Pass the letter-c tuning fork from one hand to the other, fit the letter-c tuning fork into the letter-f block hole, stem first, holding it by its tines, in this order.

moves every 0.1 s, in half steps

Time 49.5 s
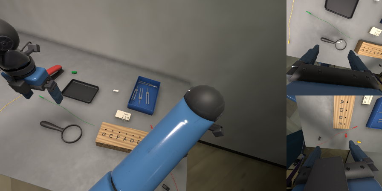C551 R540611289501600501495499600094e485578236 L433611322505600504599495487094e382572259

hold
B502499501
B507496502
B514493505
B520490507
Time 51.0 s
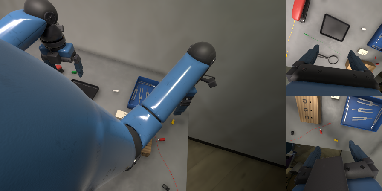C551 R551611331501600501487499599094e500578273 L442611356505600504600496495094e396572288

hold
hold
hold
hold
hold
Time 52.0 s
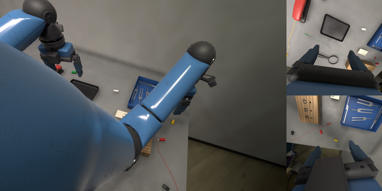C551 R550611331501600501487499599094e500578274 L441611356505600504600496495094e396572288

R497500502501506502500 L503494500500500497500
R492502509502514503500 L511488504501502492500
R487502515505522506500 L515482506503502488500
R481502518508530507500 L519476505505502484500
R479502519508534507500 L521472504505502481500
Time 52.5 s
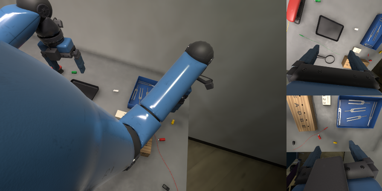C551 R547612334497600506507495600094e499578274 L445606357515599507599485494094e395572288

R479504519508536507500 L521470504505502481500
R479506519509536508500 L521470504505502481500
R479508522507536509500 L524472504505504481500
R480508523507536509460 L524472504505504481500
R479510522509534508460 L521470504504502482500
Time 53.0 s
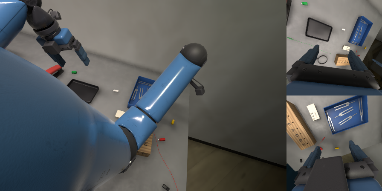C551 R542613340493599514538490592094e498579273 L451599358531594510595470490094e394572288

R480512520508536507460 L522468506504502482500
R480512520508536507500 L522470506505504481500
R479514519509534508460 L521470504505504481460
R479514522509534508471 L521470504505502481460
R482516522509536508500 L522468506505502481460
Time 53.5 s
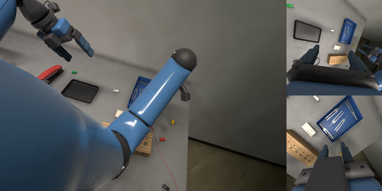C551 R536617346492597524567487573043e494580270 L457590359548587513588454486094e393573288

R480520520507536509500 L522468506505502481500
R480520520506536508500 L522468506505502481500
R482520522508536507500 L521470504504504479466
R480522520509536508500 L521468504504504479500
R480524520509534508500 L521468504505502481500
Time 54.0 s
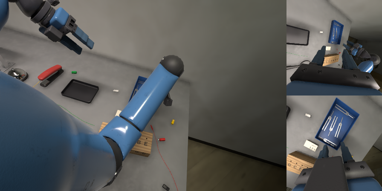C551 R531624352495594534590490542042e490582267 L463581361565574516576438481052e391573288

R482524519508534507500 L521468504505502481500
R482528519508536507500 L521468504505502481500
R483528521509536508500 L521468504505502481500
R483530521509536508500 L521468504505504481500
R482532519509536508500 L519468505505504481500
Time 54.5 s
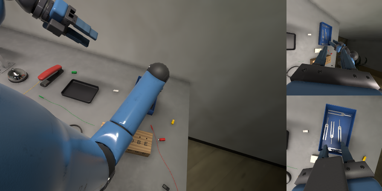C551 R526631357501591541599494512042e487582264 L469573362577562517564427476045e391573288

R482530519508534507500 L519468505504502482500
R485528517508530507500 L518472504505502484500
R489520511506522505500 L514478502503502488500
R492512506502514503500 L507486499501502492500
R495506504501506502500
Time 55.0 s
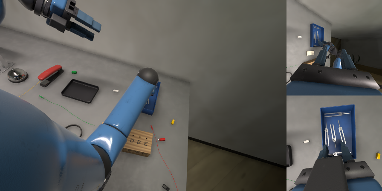C551 R523638362507589545599500486042e485583263 L473566363585551517553420473045e391573289

hold
L500500500
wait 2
R502500503500500500482
R502502509
R504508525
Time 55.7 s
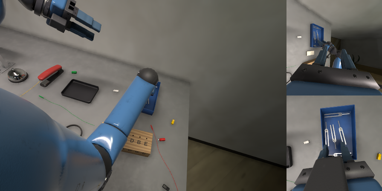C551 R523638362506589545599500486034e485583264 L473566363585551517553420473045e391573289

R505516542
R506522554
R507526558
R508528559
R507530558
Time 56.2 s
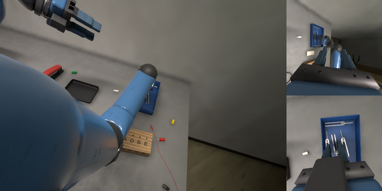C551 R524644375506589545599500486024e490579278 L473566363585551517553420473045e391573289

R506534551500498500500
R504536545
R503534533
R502528522
R503520510
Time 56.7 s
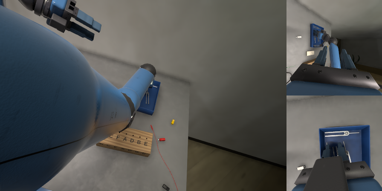C551 R526654387506589545599500487024e495571292 L473567363585551517553420473045e391573289

R501514504
R500508500
hold
hold
hold
R500500500
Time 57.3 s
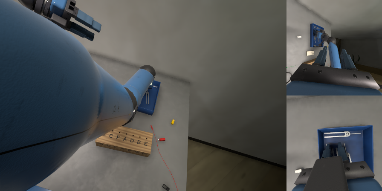C551 R526656388506589545599500487024e496570294 L473566363585551517553420473045e391573289

R500502500500500500476
hold
hold
hold
hold
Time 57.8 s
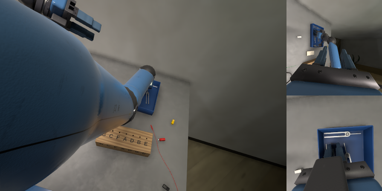C551 R526657388506589545599500487015e496570295 L473566363585551517553420473045e391573289

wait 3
R500498500
R500492500
R500478500
R499462498
R499440498
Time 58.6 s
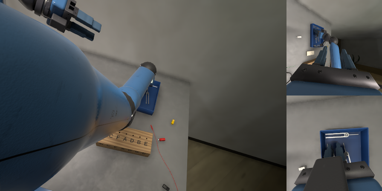C551 R526651388506589545599500487015e495572292 L473567363585551517553420473045e391573289

R496422498501498502500
R489408499504494505500
R482400496506492508500
R477396493510490510500
R472396494511488511500
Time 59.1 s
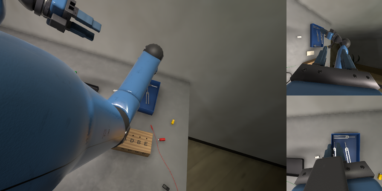C551 R523627387499587549600505492015e493576284 L473566363585551517553420473045e391573289

R469396493510486513500
R468396492511484514500
R465394491512484516500 L502500499
R463394491513484517500 L504502499
R460396491516482518500 L510506503
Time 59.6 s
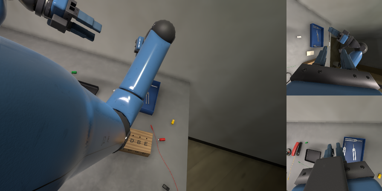C551 R512596384479578559598519509015e493577282 L473567363585551517553420473045e391573289

R454400490518478519500 L515508503
R450410488518476519500 L520510502
R448420485519476521500 L521512504
R447438483520476522500 L522514506
R449456484520476522500 L524514504
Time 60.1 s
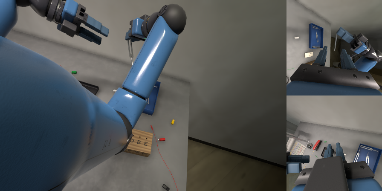C551 R499575380453561563588533534015e494577281 L479570364585551517553420473045e393572290

R456474486518480519500 L520510502
R466488489512484516500 L515508503
R479496493507490509500
R492498496504496505500 L503502500
hold
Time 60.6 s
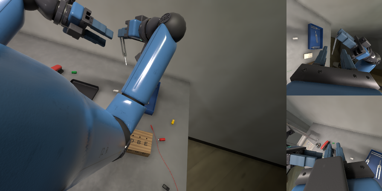C551 R492572378441550563581538545015e494578278 L482572365585551517553420473045e394571290

R500500500
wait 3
L503502500500500500472
L508504501
L524512504
L538520506
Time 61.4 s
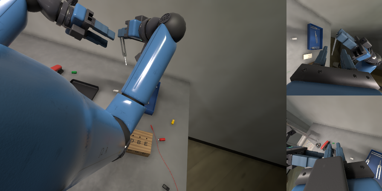C551 R492573378441551563581538545015e494578278 L483573365585551517553420473044e396570291

L545524508
L547524509500502500500
L541522507
L529516505
L518510504
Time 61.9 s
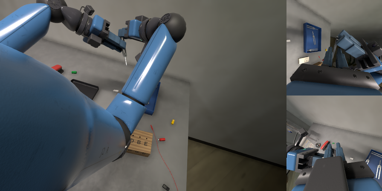C551 R493573379441551563581538545015e494578278 L496580367585551516553420472017e401567294

L510504503
L503502500
hold
L499500498500500500484
hold
hold
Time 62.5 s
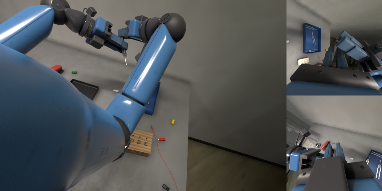C551 R493573378441551563581538545015e494578278 L497581367585551516553420472017e402566294

hold
hold
hold
hold
hold
B497499496
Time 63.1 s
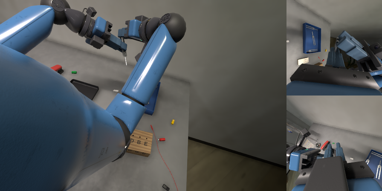C551 R493573378441550563581538545015e494578278 L497581367585551516553420473004e402566294

B488495484
R500498497 B475491468
B463488454
B456486444
B453485441
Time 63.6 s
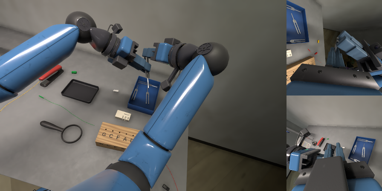C551 R516573354450551570586538534015e504578253 L519581343586551504549420466004e415566282

B455485443
B462488452
B474491465
B487496481
hold
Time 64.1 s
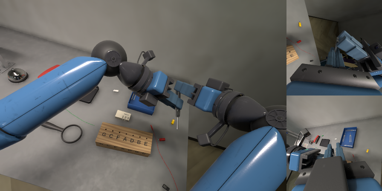C551 R540572318461550578590538520015e512578223 L541580306586551491543420458004e429566264

hold
hold
hold
hold
hold
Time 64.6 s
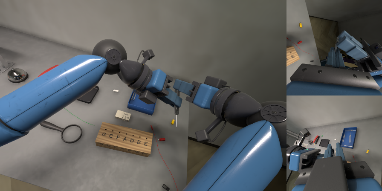C551 R540572319462550577590538520015e512578223 L541580308586551491543420459004e429566265

hold
hold
hold
R500500503500500500521
hold
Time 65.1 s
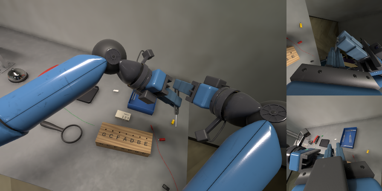C551 R539573320462551577590538520015e512578223 L541581308586551491543420459004e429566265

hold
R500498497
hold
hold
hold
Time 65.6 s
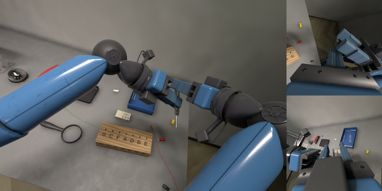C551 R540572320462550577590538520036e512578223 L541581308586551491543420458004e429566265

R500498497
R503496492500500500524
R510488480 L498498499
R517478466 L497500500500498500500
R517478458497500500500 L489506502502494504500
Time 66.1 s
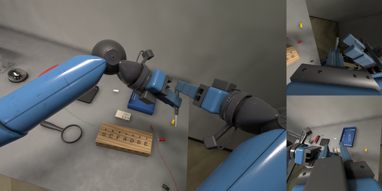C551 R542569314462551577590538520039e513578222 L540581308586551492544420459004e428566265

R516486457494498501500 L476514503507488507500
R507508466490496503500 L462522505512482511500
R496532475485494504500 L451528507516476516500
R484550484479494505500 L446532510520474517500
R481558489478494507500 L443534511521474515500
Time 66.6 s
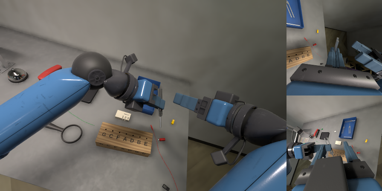C551 R542575307457558570588543519060e514578221 L530587310579560513559431459004e421573257

R477560491478494507500 L443538511523474516500
R475562490479494505500 L446538510526476516500
R474562491479494505500 L446538510528480513500
R473562493479494505500 L445538508531482512500
R471562492479494505500 L447540509533484512500
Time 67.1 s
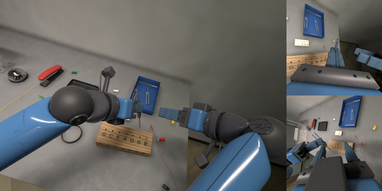C551 R535594305449568553584552514060e511579221 L513599313564561547577452458004e410580246

R470560493480494503500 L447542509533486512500
R469560495480496503500 L450542508535492510500
R469560495482496504500 L453544508536496508500
R469558495482494504500 L455544507536500508500
R468556497482494504500 L459546505536504508500
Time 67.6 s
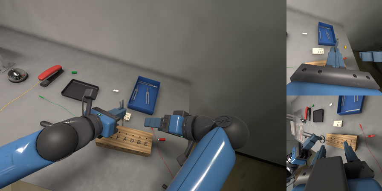C551 R526610304444574537581557509060e508579221 L500611315556547568582475449004e398583238

R470552498485496504500 L463546503536508508500
R472546497488498503500 L467546501533512509500
R481532496490498503500 L473544500529516508500
R490518497494498501500 L477540501524516507500
R496508499 L483530500517512507500
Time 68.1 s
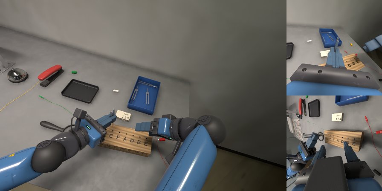C551 R521620303441575529580560505060e507579223 L492623316562532571576497435004e390584234

L491516499509508504500
hold
hold
L500500500
R500498500
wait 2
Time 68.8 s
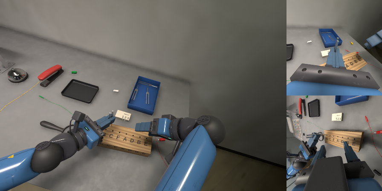C551 R521620303441575529580560505060e507579222 L492624316564531571574499433004e389584233

L500500500502500501500
hold
hold
L498498499
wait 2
L503500500
L508500496
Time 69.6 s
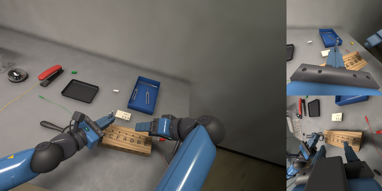C551 R521620303441575529580560505060e507579223 L492624316564531571574500433004e389584233

L516500492
L525502489
L529506487
L530512485
L524512487
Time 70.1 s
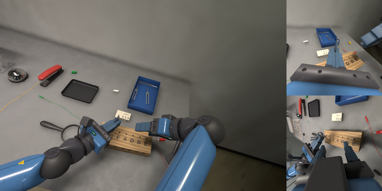C551 R521620303441575529580560505060e507579223 L498626312563531571574500433004e394584235

L517508493
L508506496
hold
hold
L500500500
hold
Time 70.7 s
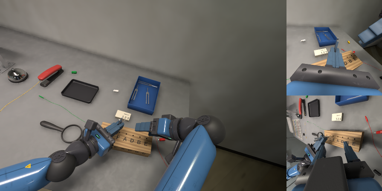C551 R521620303441575529580560505060e507579222 L501627311564531571574500433004e396583236

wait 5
L500498497
hold
hold
hold
L500500500
L500502500
L500504500
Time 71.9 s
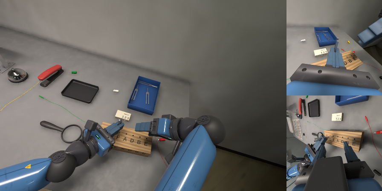C551 R521620303441575529580560505060e507579223 L501627311564531571574500433004e396583236

L499506502
L499508502
L498506499
L498504499
hold
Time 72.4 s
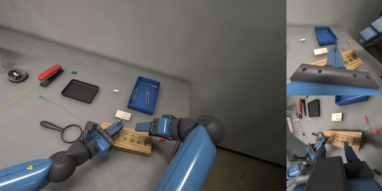C551 R521620303441575529580560505060e507579222 L500629311564530571574500433004e396583236

hold
hold
L498504499
L498510499
L500516500
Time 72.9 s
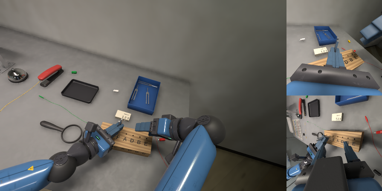C551 R521620303441575529580560505060e507579223 L500631311564530571574500433004e396583236

L500520500
L500516497
L500512497
hold
hold
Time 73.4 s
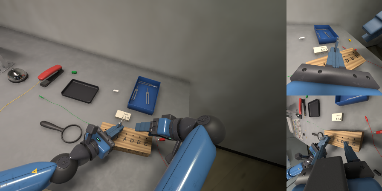C551 R521620303441575529580560505060e507579223 L501633311564530571574500433004e398583237

hold
L500506500497500500528
hold
hold
hold
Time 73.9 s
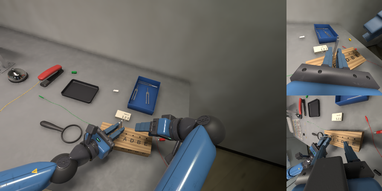C551 R521620303441575529580560505060e507579222 L500634311564531571574500433024e398583237

L500500500
hold
hold
R502498497 L498498499
R508498496 L497496498499500502500
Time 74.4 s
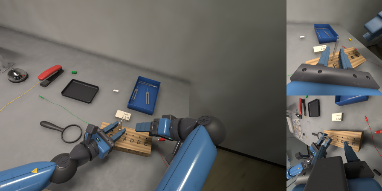C551 R521620303441575529580560505060e507579222 L500634311563531571574500433032e398583237

R522494493 L493492495498500503500
R535490488 L491488489495500504500
R544488483 L486486482493500507500
R547486482 L482480480491500509500
R540488485 L476474475487500511500
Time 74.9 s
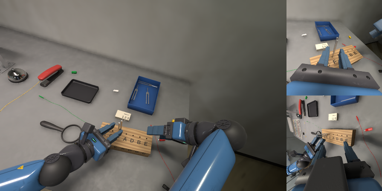C551 R532617299441575530580560505060e511578223 L496630307561540568575500433032e392584234

R528492488 L472468470486500512500
R516494494 L468462462484500516500
R506498499 L466458458480500518500
L468458462481500516500
L473464469486500512500
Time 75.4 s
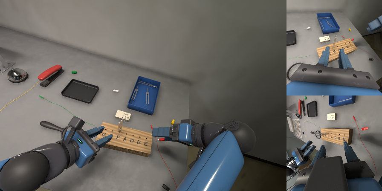C551 R535616298441575529580560505060e513577224 L488619297554558560574500433032e383584230

L484478481491500509500
L493492493495500504500
L498498499
hold
hold
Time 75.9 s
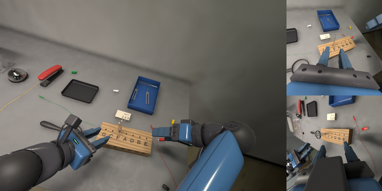C551 R535616298441575529580560505060e513577224 L486617295553562558574500433032e382584229

hold
hold
hold
hold
hold
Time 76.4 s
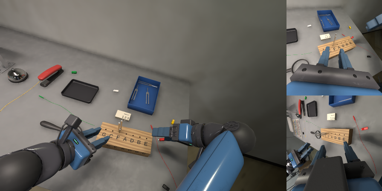C551 R535616298441575529580560505060e513577224 L486617295553562558574500433032e382584229

done
